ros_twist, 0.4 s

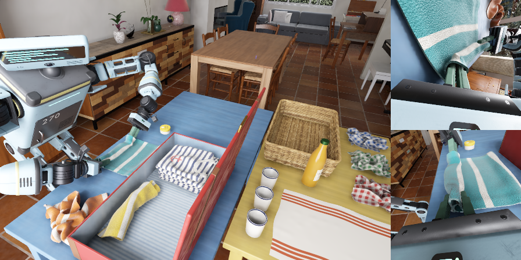R 464 -87 24, -1 92 -40, 99 5 9, 25. L 464 98 32, -1 -80 -60, -38 -55 74, 5. Base. Camera 1166 -675 740, -35 77 -54, 90 44 4

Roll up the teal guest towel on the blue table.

right_twist: {linear: {x: 0.001, y: 0.001, z: 0.010}, angular: {x: 0.00, y: 0.00, z: 0.00}}
right_gripper: {position: 0.026}
left_twist: {linear: {x: 0.000, y: 0.000, z: 0.000}, angular: {x: 0.00, y: 0.00, z: 0.00}}
left_gripper: {position: 0.000}
cmd_vel: {linear: {x: 0.000, y: 0.000}, angular: {z: 0.000}}
